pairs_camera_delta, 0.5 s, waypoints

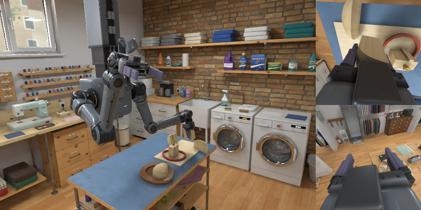R -32 -101 720, 61 36 -70, -77 7 -63, 94. L 299 274 1943, 17 94 28, -70 32 -64, 60. Base. Camera 903, -3 -97 -23

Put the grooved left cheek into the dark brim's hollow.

R: position x=+0 y=+0 z=+0 rotation rx=+0.1 ry=+0.0 rz=+0.0 | L: position x=-46 y=+26 z=-103 rotation rx=-7.3 ry=-32.8 rz=-12.2 grip=-10 | base forward=+0 left=+0 turn_left=+0.0
